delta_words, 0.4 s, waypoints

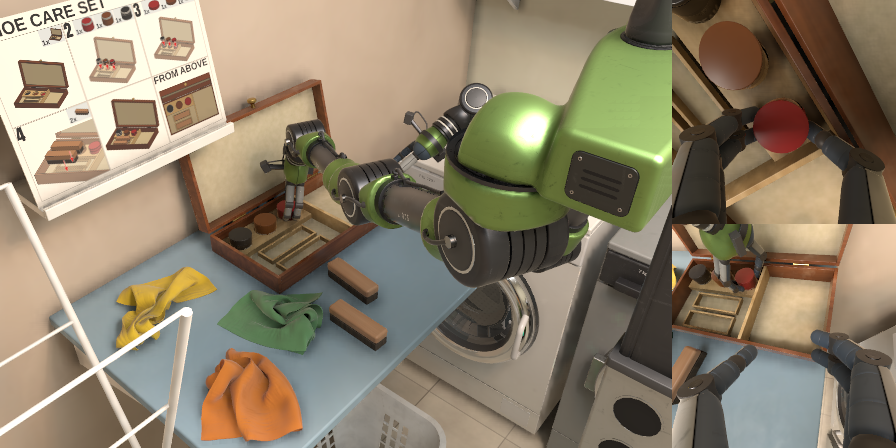R 132 783 1295, -63 74 23, 41 6 91, 59, tips 0 -39 146, 12 37 147, -12 38 146. L -118 895 1302, -17 98 -7, -16 4 99, 42, tips 0 28 143, 12 -33 146, -12 -30 145. Base. Camera 1815, 0 59 81, 100 1 0

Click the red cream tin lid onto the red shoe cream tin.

R right 0 open 1t500500500i500500500m500499500 L left 1 tipaway 0 close 15t500470488i500529492m500525494 B500500500
